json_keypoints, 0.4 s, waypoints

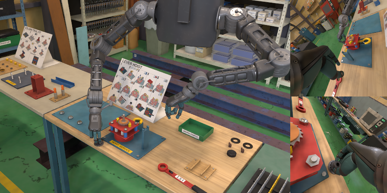R 488 -311 24, 0 1 -100, 92 39 0, 21, tips 15 26 125, 24 63 125, 6 63 126, -10 40 66. L 410 64 214, 0 1 -100, -41 91 0, 12, tips 16 -28 124, 15 -66 126, 6 -44 74, -10 -40 66. Base. Camera 1581 371 947, -83 -32 -46, -37 93 2
{"right": {"points": [487.9, -312.3, 144.0, 468.9, -319.5, 24.0, 506.9, -303.3, 24.1], "thumb": [15.2, 26.5, 124.7], "index": [23.9, 62.7, 125.3], "middle": [6.3, 62.8, 125.8], "ring": [-10.0, 40.2, 66.2]}, "left": {"points": [409.9, 63.8, 334.3, 403.5, 79.2, 214.4, 416.5, 49.8, 214.3], "thumb": [15.6, -27.7, 124.2], "index": [15.2, -66.2, 125.7], "middle": [6.4, -43.6, 74.1], "ring": [-9.9, -40.2, 65.8]}, "base": [0.0, 0.0, 0.000]}

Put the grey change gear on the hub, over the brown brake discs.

{"right": {"points": [487.4, -312.1, 143.8, 476.7, -316.1, 23.8, 498.4, -306.9, 23.9], "thumb": [16.3, 43.2, 120.6], "index": [23.0, 56.2, 123.6], "middle": [6.3, 54.4, 123.1], "ring": [-10.0, 40.2, 63.2]}, "left": {"points": [409.9, 63.1, 334.3, 403.5, 78.4, 214.4, 416.4, 49.1, 214.3], "thumb": [15.3, -26.9, 124.2], "index": [14.8, -66.0, 125.8], "middle": [6.3, -43.7, 74.3], "ring": [-9.9, -40.2, 65.9]}}
